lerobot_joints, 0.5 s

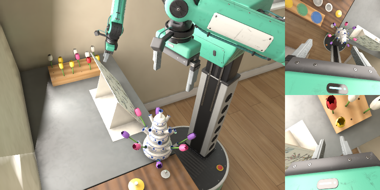R joints 55 104 -112 125 25 -42 95, 254 -576 948, 24 -25 -94, -60 -80 6, 42. L joints 116 40 -89 100 -67 103 -117, 541 178 1419, 1 -1 -100, 0 -100 1, 110. Torso joints 832. Base. Camera 980 517 1862, -50 -52 -69, -73 68 2
{"right_j1.pos": 54.6, "right_j2.pos": 104.1, "right_j3.pos": -112.2, "right_j4.pos": 125.1, "right_j5.pos": 25.1, "right_j6.pos": -41.6, "right_j7.pos": 95.1, "right_grip.pos": 38, "left_j1.pos": 116.3, "left_j2.pos": 39.8, "left_j3.pos": -89.2, "left_j4.pos": 99.8, "left_j5.pos": -66.9, "left_j6.pos": 103.0, "left_j7.pos": -117.2, "left_grip.pos": 100, "t1.pos": 832.4, "forward.pos": 0.0, "left.pos": 0.0, "turn_left.pos": 0.0}

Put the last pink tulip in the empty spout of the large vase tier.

{"right_j1.pos": 55.5, "right_j2.pos": 105.1, "right_j3.pos": -101.6, "right_j4.pos": 110.9, "right_j5.pos": 49.4, "right_j6.pos": -35.6, "right_j7.pos": 80.9, "right_grip.pos": 38, "left_j1.pos": 116.3, "left_j2.pos": 39.7, "left_j3.pos": -89.2, "left_j4.pos": 99.7, "left_j5.pos": -66.9, "left_j6.pos": 103.0, "left_j7.pos": -117.2, "left_grip.pos": 100, "t1.pos": 831.8, "forward.pos": 0.0, "left.pos": 0.0, "turn_left.pos": 0.0}
